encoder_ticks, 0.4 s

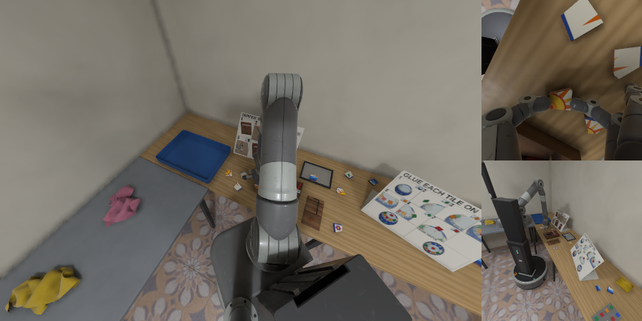R joints 28 47 1 128 -8 6 -7, 403 -180 20, 0 0 -100, 96 -28 0, 31, tips 0 -30 158, 30 114 166, 0 24 160, -30 114 166. Torso joints 861. Base. Head -25 53. Camera 8 125 923, 55 -26 -79, -42 -91 0
2368,2578,2054,3503,1961,2118,1968,31,0,-30,158,30,114,166,0,24,160,-30,114,166,861,0,0,2048,1764,2646

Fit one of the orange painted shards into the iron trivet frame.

2443,2458,2056,3627,1903,2074,1900,17,0,-20,154,30,101,174,0,9,153,-30,101,174,861,0,0,2048,1765,2646
